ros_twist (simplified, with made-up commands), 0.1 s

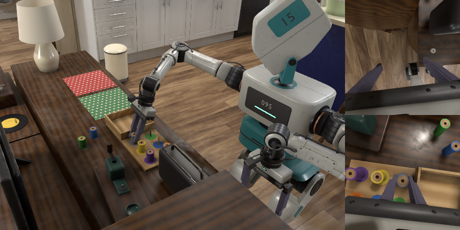R 508 -390 796, 35 -2 -94, -7 -100 0, 33. L 400 215 872, 0 0 -100, 0 -100 0, 128. Base. Camera 1070 584 1659, -52 -65 -55, -79 61 3

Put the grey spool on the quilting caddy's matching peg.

right_twist: {linear: {x: 0.000, y: 0.000, z: 0.000}, angular: {x: 0.00, y: 0.00, z: 0.00}}
right_gripper: {position: 0.044}
left_twist: {linear: {x: 0.000, y: 0.000, z: 0.000}, angular: {x: 0.00, y: 0.00, z: 0.00}}
left_gripper: {position: 0.128}
cmd_vel: {linear: {x: 0.000, y: 0.000}, angular: {z: 0.00}}
